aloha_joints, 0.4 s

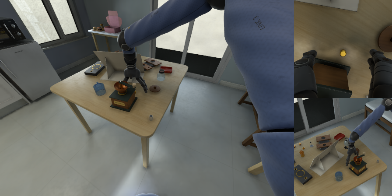R joints 118 4 -127 90 -56 27 -89, 805 77 39, 2 -2 -100, -11 -99 2, 152, tips 0 -92 177, 15 91 178, -15 91 178. Torso joints 452. Base. Camera 140 -4 553, 74 -2 -68, -3 -100 0
[2.068, 0.078, -2.216, 1.575, -0.984, 0.469, -1.549, 1.00, 0.000, -0.092, 0.177, 0.015, 0.091, 0.178, -0.015, 0.091, 0.178, 0.452, 0.000, 0.000, 0.000]

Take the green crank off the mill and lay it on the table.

[2.127, 0.113, -2.188, 1.630, -0.977, 0.440, -1.568, 1.00, 0.000, -0.092, 0.177, 0.015, 0.091, 0.178, -0.015, 0.091, 0.178, 0.453, 0.000, 0.000, 0.000]
